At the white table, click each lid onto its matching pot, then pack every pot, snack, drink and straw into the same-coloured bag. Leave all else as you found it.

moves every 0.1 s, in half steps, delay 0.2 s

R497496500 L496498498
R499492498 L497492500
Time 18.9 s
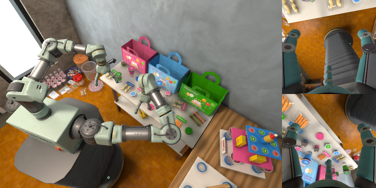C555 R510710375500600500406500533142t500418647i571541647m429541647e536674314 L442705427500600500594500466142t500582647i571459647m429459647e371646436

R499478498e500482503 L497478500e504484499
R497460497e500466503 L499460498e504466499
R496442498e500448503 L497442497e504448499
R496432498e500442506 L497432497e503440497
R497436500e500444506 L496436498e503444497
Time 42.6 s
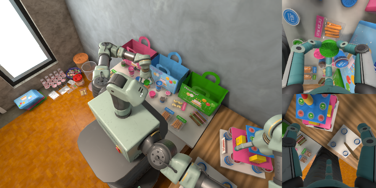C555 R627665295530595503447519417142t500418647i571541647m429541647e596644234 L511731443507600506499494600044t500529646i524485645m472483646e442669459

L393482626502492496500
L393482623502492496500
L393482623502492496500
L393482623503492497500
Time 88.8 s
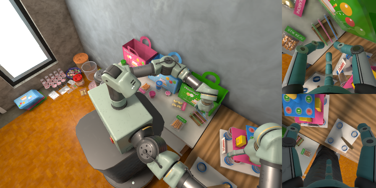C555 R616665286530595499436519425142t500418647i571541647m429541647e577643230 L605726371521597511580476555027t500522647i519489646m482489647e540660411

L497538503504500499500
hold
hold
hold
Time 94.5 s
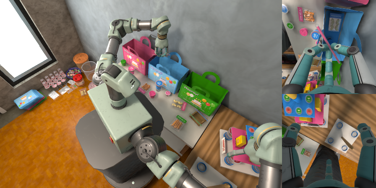C555 R616665286530595499436519425142t500418647i571541647m429541647e577644230 L537683466506600503504496600005t500514646i506496646m491495645e467638472

L412504639497468505500
L412512636497468505500
R499498498 L417524624497470505500
L425538606498474504500
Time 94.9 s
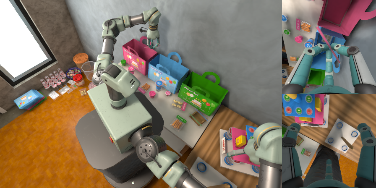C555 R616665286531595499436519425142t500418647i571541647m429541647e577644230 L523684489503600501486499599005t500514646i506496646m491495645e455639473

L441550576500480503500
L462556544
L480546520501494502500
L492528507
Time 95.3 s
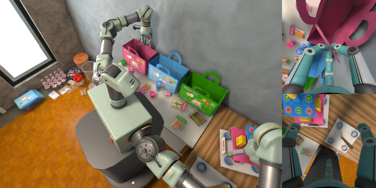C555 R616665286531595499436519425142t500418647i571541647m429541647e577644230 L512690506501600500472500596005t500514646i506496646m491495645e450641473

hold
hold
hold
hold
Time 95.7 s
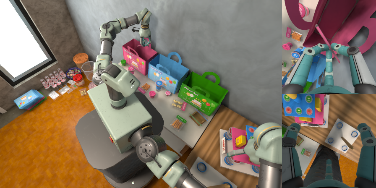C555 R616665286531595499436519425142t500418647i571541647m429541647e577644230 L510695508500600500470500596005t500514646i506496646m491495645e449645474

hold
L497498497
L499498496
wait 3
L497530497500508500500
L497568497500514500500
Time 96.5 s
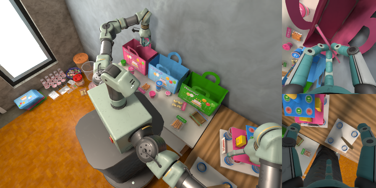C555 R616665286531595499436519425142t500418647i571541647m429541647e577644230 L510696508500600500471500596005t500514646i506496646m491495645e449645474

L496610498500520500500
L496634498500522500500
L496650498500518500500
L497656497
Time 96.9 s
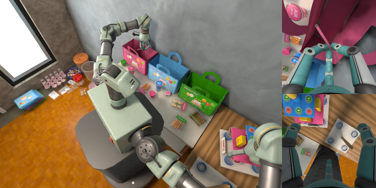C555 R616665286531595499436519425142t500418647i571541647m429541647e577644230 L510707508500600500478500598005t500514646i506496646m491495645e448649474

L499654498
L499648498
L499630498
L497610497
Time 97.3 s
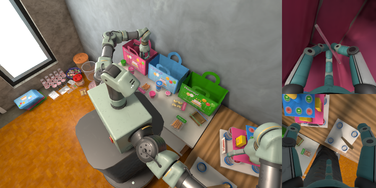C555 R616665286531595499436519425142t500418647i571541647m429541647e577644230 L510733508499600500484500599005t500514646i506496646m491495645e449661475

L496582498
L499558498t500496498i499503499m500502500
L499532498t500499499i500501499m500501500
L499516498t500501500i501500500m499500500
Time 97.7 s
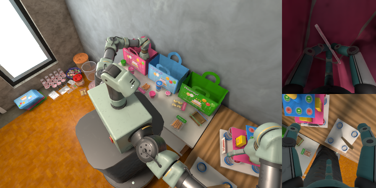C555 R616665286531595499436519425142t500418647i571541647m429541647e577644230 L510751508499600500484500599005t500514646i506496646m491495645e452670474

Lt500502500i502499500m498499500
Lt500503500i503498500m497498500
Lt500503500i503498500m496498500
Lm498499500
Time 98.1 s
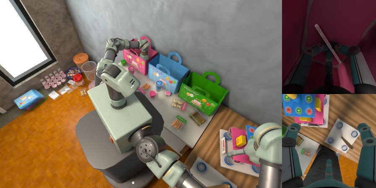C555 R616665286531595499436519425142t500418647i571541647m429541647e577644230 L510755508500600500484500599009t500516647i508495646m490494645e453672474

Lt500499500i506497500m498499501
Lt500499500
L499478498m498499501
L499446498
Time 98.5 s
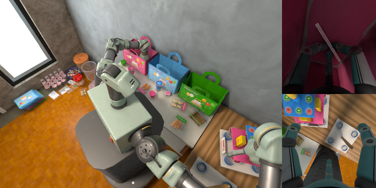C555 R616665286531595499436519425142t500418647i571541647m429541647e577644230 L510755508500600500484500599016t500518647i512492646m487493646e453672474

L499406498
L497372500
L499350498
L499338498
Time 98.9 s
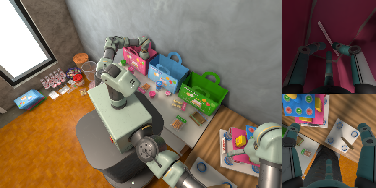C555 R616665286531595498436519425142t500418647i571541647m429541647e577644230 L510746508500600500484500599018t500517647i515491646m485492646e451669474

L500336497m500499500
L505338496
L513358473t500509500i508496500m492495500
L527392431t500517500i515492500m485491500
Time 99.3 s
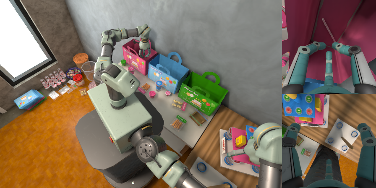C555 R616665286531595498436519425142t500418647i571541647m429541647e577644230 L510720508500600500484500599019t500518647i515491646m485492646e448658475

L528436390499502498500t500522500i519489500m481489500
L516476361499504498500
L501506347499506498500
L489526342500508500500t500502500m496498500e475512498
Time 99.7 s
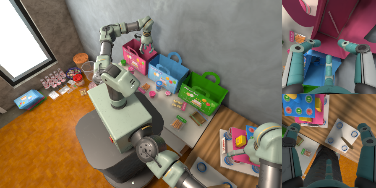C555 R616665286531595498436519425142t500418647i571541647m429541647e577644230 L514703496500600501485500599055t500537647i530482646m470482646e447650474

L492538342
L497548345497506500500
L511558349497502500500
L524568354
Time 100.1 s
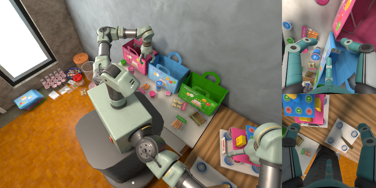C555 R616665286531595499436519425142t500418647i571541647m429541647e577644230 L513707471500600501488499599066t500541647i535479646m465479646e443651474

L535574361497498500500
L540578367497496500500
L541574376
L538568389499494498500
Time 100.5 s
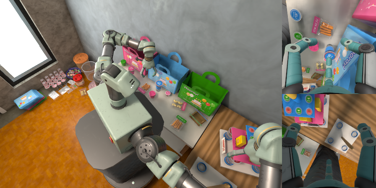C555 R616665286530595499436519425142t500418647i571541647m429541647e577644230 L517719447500600501489499599066t500541647i535479646m465479646e451657475

L533558407
L525546425
L516530449500498500500
L507516472
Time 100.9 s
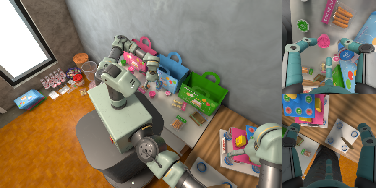C555 R617665286530595499436519425142t500418647i571541647m429541647e577644230 L523730429500600500486500599066t500541647i535479646m465479646e467666473

hold
hold
L497498500
L497498500
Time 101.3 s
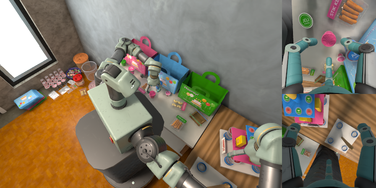C555 R616665286530595499436519425142t500418647i571541647m429541647e577644230 L525733424500600501485499599066t500541647i535479646m465479646e474670472

hold
hold
hold
L497498503
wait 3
L497522500e502508499
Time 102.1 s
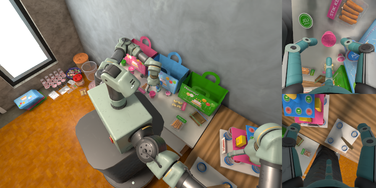C555 R616665286530595499436519425142t500418647i571541647m429541647e577644230 L525733424500600500485500599066t500541647i535479646m465479646e473670472

L497544500
L496560498
L497562500
L497550500
L497538500t500495500i497502500m503502500
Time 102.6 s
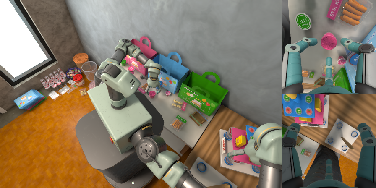C555 R616665286530595499436519425142t500418647i571541647m429541647e577644230 L525739424500600500485500599066t500541647i535479646m465479646e473672471

L497522500t500489500i491506500m510506500
Lt500496499i496503499m505503499
L497504500t500497500i499501500m501501500
Lt500499500i499500500m501500500
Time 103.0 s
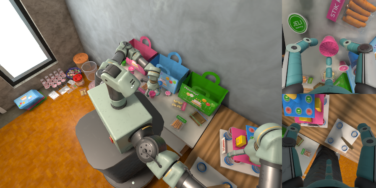C555 R616665286530595499436519425142t500418647i571541647m429541647e577644230 L525746424500600500485500599053t500534647i530482646m470482646e473677470

Lt500495499i496502499m504503499
Lt500497500i498501501m502501501
Lt500500501i497502501m499500501
Lt500497499i497502499m503502499
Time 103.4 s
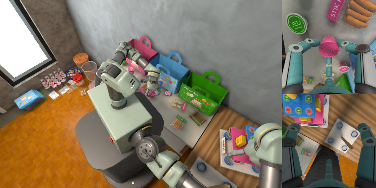C555 R616665286530595499436519425142t500418647i571541647m429541647e577644230 L525747424500600500485500599049t500532646i529483646m471483646e473677470

L497480505500502500500t500493498i493504497m508505497
L496448511500504500500m509505497
L490412531500512500500
L482386558500524500500
L473378588500536500500
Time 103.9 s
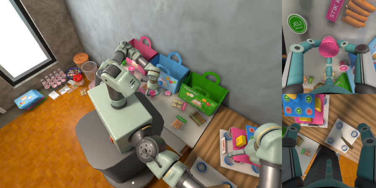C555 R616665286530595499436519425142t500418647i571541647m429541647e577644230 L525744425500600500486500599047t500531646i527484646m472484646e473676471

L469380607499546498500
L465386618500550500500
L464392622500554500500
L464396625500556500500
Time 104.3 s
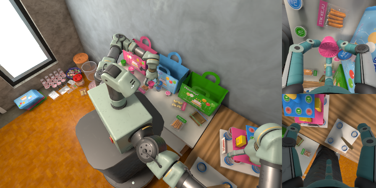C555 R616665286530595499436519425142t500418647i571541647m429541647e577644229 L522726437500600500503500600047t500531646i527484646m472484646e462662474

L463398628500556500500
L466402631500556500500
L468408637500556500500
L472416641500558500500
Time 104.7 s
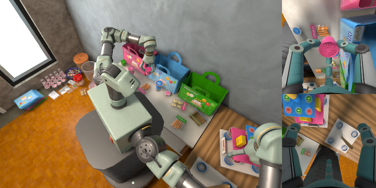C555 R616665286531595499436519425142t500418647i571541647m429541647e577644230 L517709458500600500533500594047t500531646i527484646m472484646e448651475

L474424646501558502500
L477442640501556502500
L479464630503552500500
L485494604503540500500
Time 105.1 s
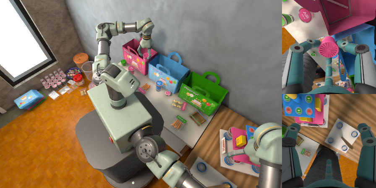C555 R616665286531595499436519425142t500418647i571541647m429541647e577644230 L512695481500600499561501579047t500531646i527484646m472484646e443644473

L490524567503526500500
L494536532
hold
L498510501502502499500
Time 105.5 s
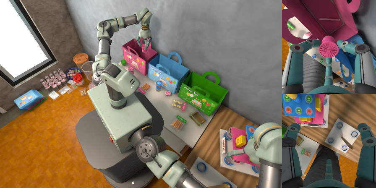C555 R616665286531595499436519425142t500418647i571541647m429541647e577644230 L510692500500600499578500562047t500531646i528484646m472484646e445641473

L499500498
hold
hold
hold
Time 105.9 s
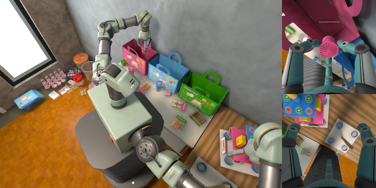C555 R616665286531595499436519425142t500418647i571541647m429541647e577644230 L510695501500600500580500560047t500531646i527484646m472484646e445643473

hold
Lm507506498
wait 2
L500526500
L504558502
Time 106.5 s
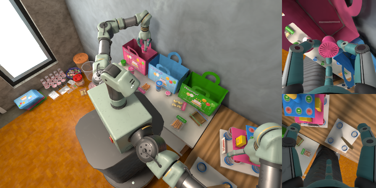C555 R616665286531595499436519425142t500418647i571541647m429541647e577644230 L510695501500600500580500560047t500531646i527484646m472484646e445643473

L505596503e511538506
L505620506500502500500e514546507
L503634503
L500640500
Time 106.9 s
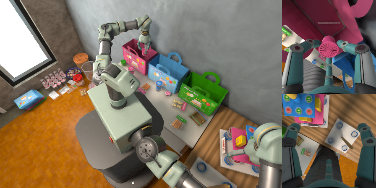C555 R616665286531595499436519425142t500418647i571541647m429541647e577644230 L511706502500600500580500560047t500531646i527484646m472484646e446646474

L499636498
L497626500
L499608498
L497592497
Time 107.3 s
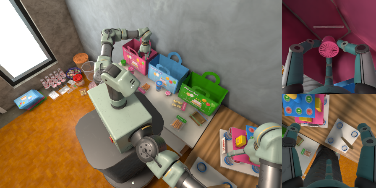C555 R616665286531595499436519425142t500418647i571541647m429541647e577644230 L511731502500600500580500560047t500531646i527484646m472484646e448658475

L499568498
L499546498t500496498i496502499m506503498
L499526498t500499500i499501500m502501500
Lt500501500i501500500m499500500
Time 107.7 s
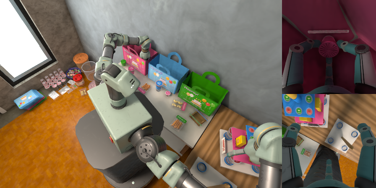C555 R616665286531595499436519425142t500418647i571541647m429541647e577644230 L511744502500600500580500559047t500531646i527484646m472484646e450663475

Lt500502500i502499500m498499500
Lt500503500i503498500m497499500
Lt500504500i504498500m496498500
Lt500505500i503498500
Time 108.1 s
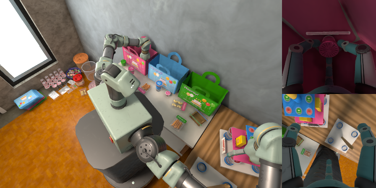C555 R616665286531595499436519425142t500418647i571541647m429541647e577644230 L511747502500600500580500560051t500533647i529483646m470483647e450665475

Lt500504500i502498500m498498500
Li502499500m499499500
L497478500m499499500
L497444500
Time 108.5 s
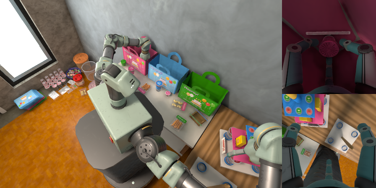C555 R616665286531595499436519425142t500418647i571541647m429541647e577644230 L511747502500600500580500560060t500538647i532481646m467481647e450665475

L497400500
L499364498i500500501
L499342498
L499332498
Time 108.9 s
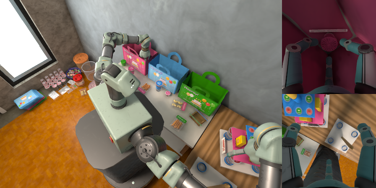C555 R616665286531595498436519425142t500418647i571541647m429541647e577644230 L511737502500600500580500560061t500539647i534481646m466481647e449662475

L509334486500496500500t500509500i507496500m493496500
L528344465498488501500t500517500i515491500m485491500
L551364437498480501500t500517500i515491500m485491500
L572386413498472501500e557438492
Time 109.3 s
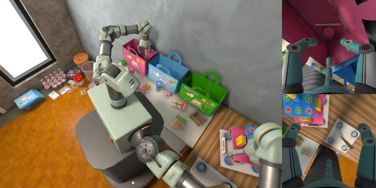C555 R616665286531595498436519425142t500418647i571541647m429541647e577644230 L512710501501600500580499560070t500544647i537479647m463479647e446651474

L588406394500466500500
L594422383500462500500
L595440374499460498500t500501500
L594458367499462498500
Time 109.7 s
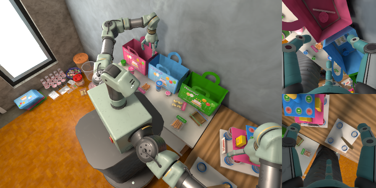C555 R616665286531595498436519425142t500418647i571541647m429541647e577644230 L524692487500600500569500572098t500557647i549472647m451471647e453640473

L590478360499464498500
L587494357500464500500
L583512355500464500500
L580528355500466500500
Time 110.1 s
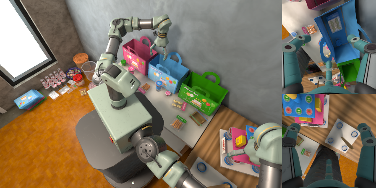C555 R616665286531595499436519425142t500418647i571541647m429541647e577644230 L539685465501600500552499585099t500558647i549471647m450471647e467636471

L577542358499466498500
L574552360499466498500
L568566363499466498500
L561578366499464498500
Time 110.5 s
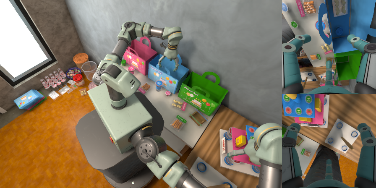C555 R617665286530595499436519425142t500418647i571541647m429541647e577644230 L553690441500600501534499594099t500558647i549471647m450471647e485638467

L555590372499464498500
L553600379499464498500
L554610392499464498500
L561618406499466498500
